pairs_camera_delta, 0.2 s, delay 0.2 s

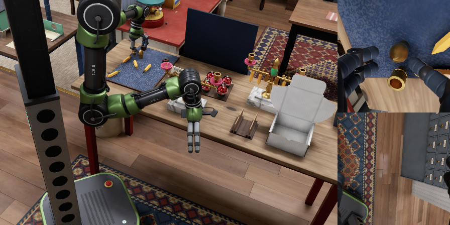R 97 118 1331, 6 100 4, -17 5 -98, 126, tips 0 -75 146, 12 74 147, -12 74 147. L -162 -371 2134, 16 58 80, -67 66 -34, 38, tips 0 28 146, 12 -27 146, -12 -27 146. Base. Camera 1221, 5 -75 -66

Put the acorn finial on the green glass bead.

R: position x=+0 y=+0 z=+0 thumb thumb_x=+0 thumb_y=+0 thumb_z=+0 index index_x=+0 index_y=+0 index_z=+0 middle middle_x=+0 middle_y=+0 middle_z=+0 | L: position x=-2 y=+24 z=+21 rotation rx=-0.1 ry=+0.0 rz=+0.0 grip=-7 thumb thumb_x=+0 thumb_y=-4 thumb_z=+0 index index_x=+0 index_y=+4 index_z=+0 middle middle_x=+0 middle_y=+3 middle_z=+0 | base forward=+0 left=+0 turn_left=+0.0
